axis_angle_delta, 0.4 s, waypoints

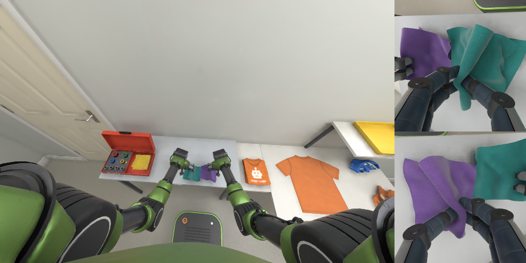R 469 -61 73, 2 46 -89, 4 89 46, 0, tips 0 -9 147, 12 6 147, -12 6 148. L 455 78 75, 0 -53 -85, 1 85 -53, 0, tips 0 7 147, 12 -6 148, -12 -5 148. Base. Camera 107 6 1036, 59 5 -81, 8 -100 0

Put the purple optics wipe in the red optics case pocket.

right position: 0.6 3.6 6.9; rotation: 0.93 -0.01 0.36 8.2; thumb: 0.0 2.1 -1.1; index: 0.0 -1.5 -0.7; middle: 0.0 -1.5 -0.7
left position: -0.1 -2.9 6.8; rotation: -0.93 0.04 0.36 3.7; gripper: 0.1; thumb: 0.0 -2.1 -1.2; index: 0.0 1.7 -0.8; middle: 0.0 1.8 -0.9
base: 0.0 0.0 0.0
